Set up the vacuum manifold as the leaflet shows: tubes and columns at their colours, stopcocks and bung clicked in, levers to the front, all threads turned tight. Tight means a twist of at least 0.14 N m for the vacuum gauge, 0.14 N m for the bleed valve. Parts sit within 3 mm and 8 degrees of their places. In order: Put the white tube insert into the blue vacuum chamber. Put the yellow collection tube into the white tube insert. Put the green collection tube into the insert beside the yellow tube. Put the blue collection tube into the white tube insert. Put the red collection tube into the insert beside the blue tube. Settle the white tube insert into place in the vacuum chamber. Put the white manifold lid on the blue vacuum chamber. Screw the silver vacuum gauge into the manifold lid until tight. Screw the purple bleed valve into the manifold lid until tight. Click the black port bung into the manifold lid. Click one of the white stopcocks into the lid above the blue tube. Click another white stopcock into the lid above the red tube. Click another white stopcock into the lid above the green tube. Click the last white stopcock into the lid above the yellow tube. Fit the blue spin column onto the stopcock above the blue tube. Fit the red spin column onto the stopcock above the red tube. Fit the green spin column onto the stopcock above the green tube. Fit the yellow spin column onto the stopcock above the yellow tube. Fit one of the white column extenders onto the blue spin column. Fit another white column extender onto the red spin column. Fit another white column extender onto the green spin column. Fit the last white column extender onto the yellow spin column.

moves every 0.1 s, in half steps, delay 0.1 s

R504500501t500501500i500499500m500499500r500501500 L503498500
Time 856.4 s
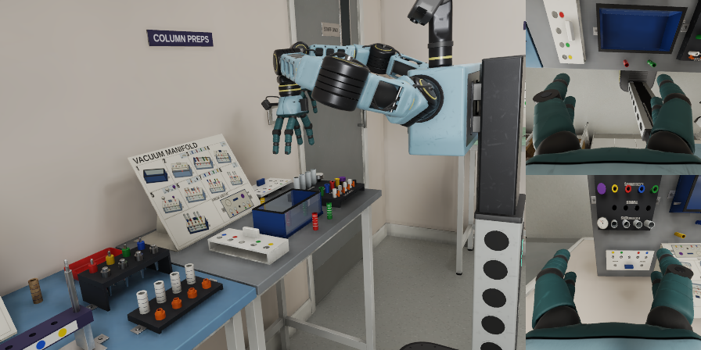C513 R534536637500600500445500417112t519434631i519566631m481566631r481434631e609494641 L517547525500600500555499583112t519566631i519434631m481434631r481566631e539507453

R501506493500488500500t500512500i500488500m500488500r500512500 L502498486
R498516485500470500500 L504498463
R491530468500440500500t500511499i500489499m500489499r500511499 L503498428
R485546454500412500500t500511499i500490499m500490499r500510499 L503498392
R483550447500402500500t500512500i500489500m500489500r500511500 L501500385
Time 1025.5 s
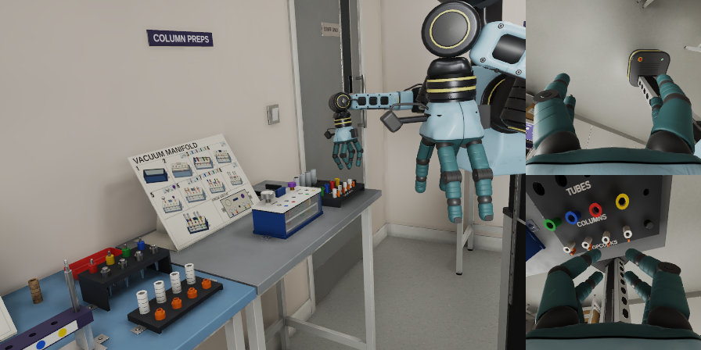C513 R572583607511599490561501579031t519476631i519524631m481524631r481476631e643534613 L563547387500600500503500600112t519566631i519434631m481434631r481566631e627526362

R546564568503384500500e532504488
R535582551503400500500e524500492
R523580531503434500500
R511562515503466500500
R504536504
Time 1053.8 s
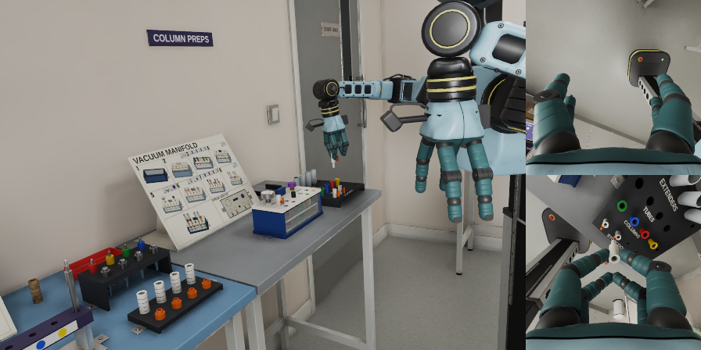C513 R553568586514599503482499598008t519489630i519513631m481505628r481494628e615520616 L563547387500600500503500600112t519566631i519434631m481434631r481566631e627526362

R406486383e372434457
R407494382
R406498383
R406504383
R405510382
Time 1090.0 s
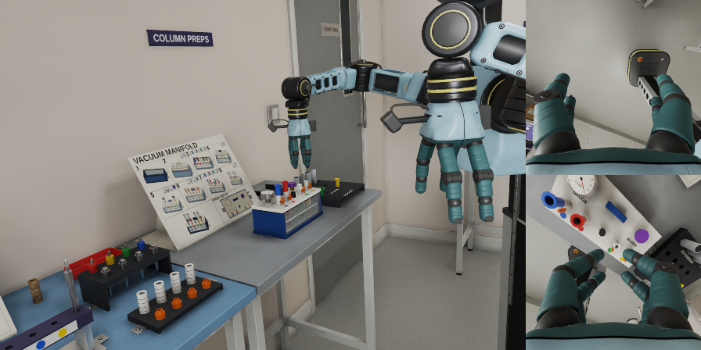C513 R526565559498600501491499600023t518480631i519520631m481520631r481480631e590509606 L563547387500600501503499600112t519566631i519434631m481434631r481566631e627526362

R581516632500492497500t500499500
R575542626500492497500
R570568617501492496500
R557598595501494496500
R545618573500494497500
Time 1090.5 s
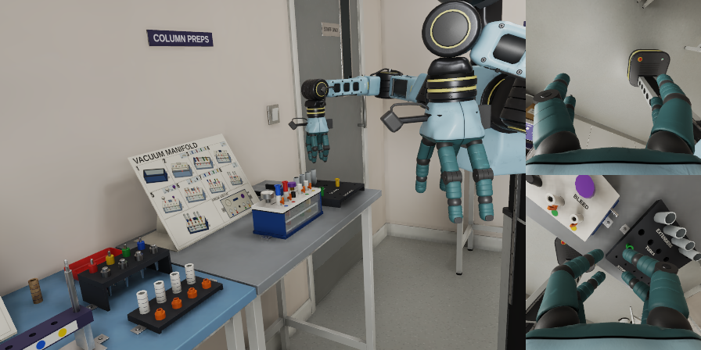C513 R542573585499600500485500599024t518480631i519520631m481520631r481480631e614521616 L563547387500600500503500600112t519566631i519434631m481434631r481566631e627526362

R529626545501494499500
R517620526
R509594511
R504564504500498500500
R504534501
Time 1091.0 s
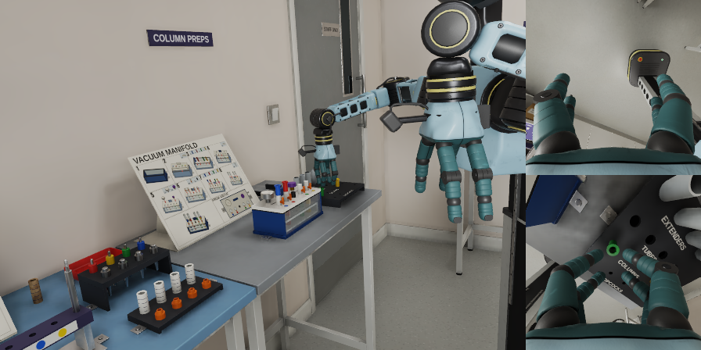C513 R546597593500600500482500598024t518480631i519520631m481520631r481480631e617524617 L563547387500600500503500600112t519566631i519434631m481434631r481566631e627526362

hold
hold
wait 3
R501498499
hold
hold
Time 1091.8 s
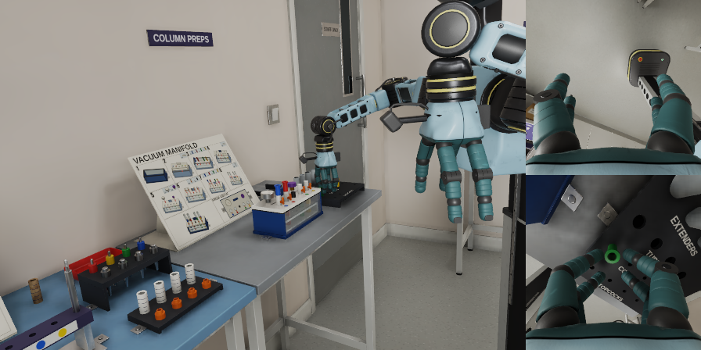C513 R547600593500600500482500598024t518480631i519520631m481520631r481480631e617524617 L563547387500600500503500600112t519566631i519434631m481434631r481566631e627526362

R500500497t500505500i500496500m500495500r500504500
R500502497
Rt500505500i500496500r500504500
Rt500505500i500496500m500495500r500504500
Rt500505500i500496500m500495500r500504500
Rt500505500i500496500m500495500r500504500
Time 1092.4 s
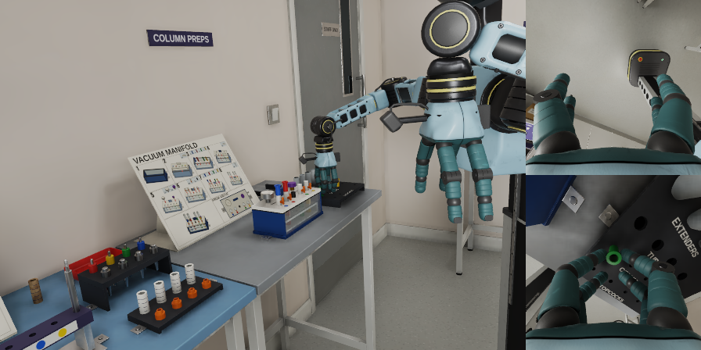C513 R546600593500600500482500598012t518486631i519515631m481514631r481485631e616524616 L563547387500600500503500600112t519566631i519434631m481434631r481566631e627526362

Rt501500500i500501500r500504500
R501496499t500503499i500496499m500497499r500503499
R501474499t500507496i500489495m500491496r500508496
R500448494500502500500t500512494i500482492m500486492r500514493
R490414478500504500500i500482492m500487493r500513494
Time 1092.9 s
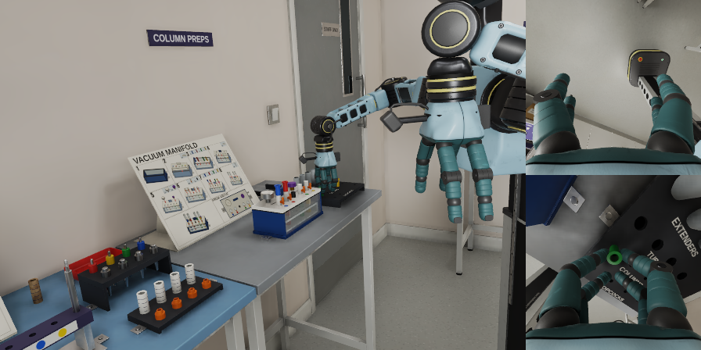C513 R546598593500600500482500598009t518489631i519514631m481506629r481492629e617524617 L563547387500600500503500600112t519566631i519434631m481434631r481566631e627526362

R478392453500506500500
R459392423500508500500t500510496i500482492e437462486
R445406397500510500500e408446476
R434426379500512500500
R432442372500512500500
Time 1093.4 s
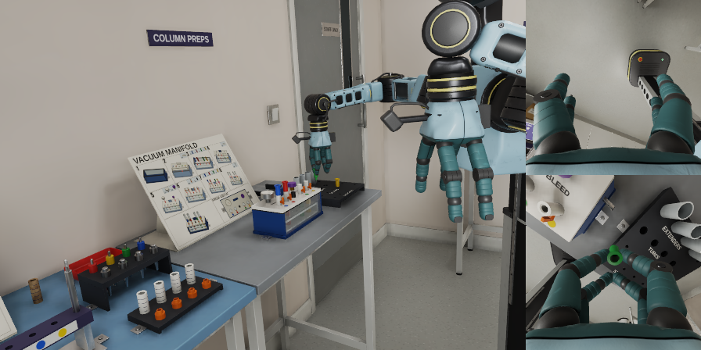C513 R538577579500600500487500599008t519490630i519514631m481505628r481494628e604516613 L563547387500600500503500600112t519566631i519434631m481434631r481566631e627526362

R437462376500510500500
R446480390500508500500
R462500423
R478516456
R492518482497502503500
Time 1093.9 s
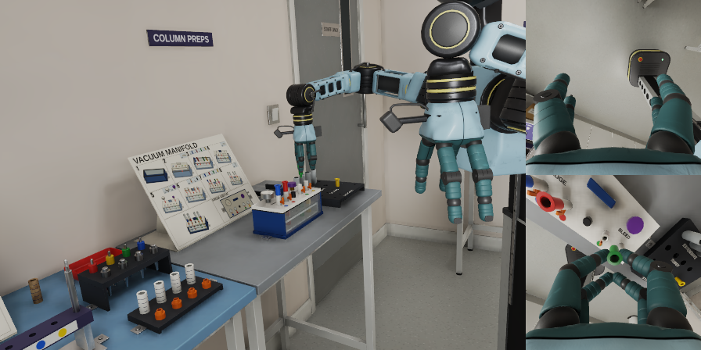C513 R526571556501600501494499600008t519489630i519514630m481505628r481494628e585509603 L563547386500600500503500600112t519566631i519434631m481434631r481566631e627526362

hold
hold
hold
hold
R501502501501500499500
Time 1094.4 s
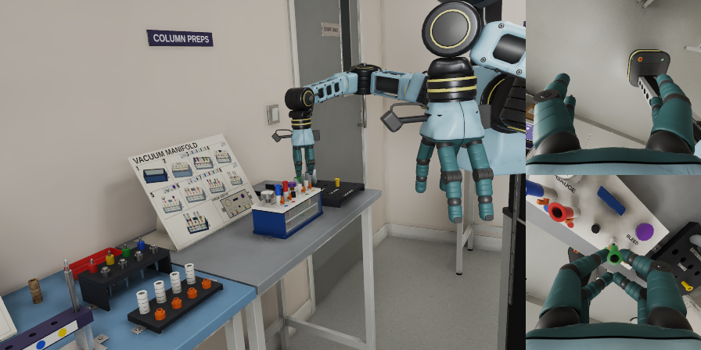C513 R525573555499600500494500600008t519489630i519514630m481505628r481494628e585510603 L563547387500600500503500600112t519566631i519434631m481434631r481566631e627526362

R501508501504500498500
R503514500
R503518500e494498495
R503520500
R503518503
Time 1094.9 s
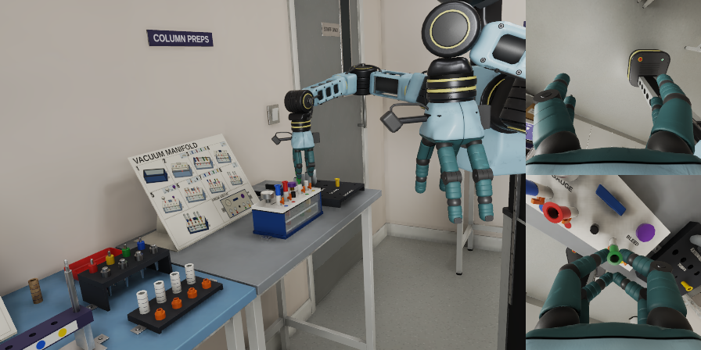C513 R525576555500600502494498600008t519489630i519514630m481505628r481494628e583510602 L563547387500600500503500600112t519566631i519434631m481434631r481566631e627526362

hold
hold
hold
R501500501t500508497i501486494m500492496r500508496
Rt500503499i500495498m500497499r500503499
